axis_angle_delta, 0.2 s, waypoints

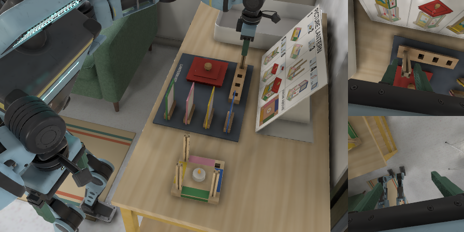R 365 -257 291, 0 0 -100, 0 -100 0, 110. L 543 567 120, 0 0 -100, 12 -99 0, 36. Base. Camera 695 -486 904, -26 61 -75, 92 39 0

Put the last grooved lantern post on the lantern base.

right position: 0.0 0.1 0.0
left position: 0.0 0.0 -1.0; rotation: 0.28 -0.94 0.19 0.2
base: 0.0 0.0 0.0
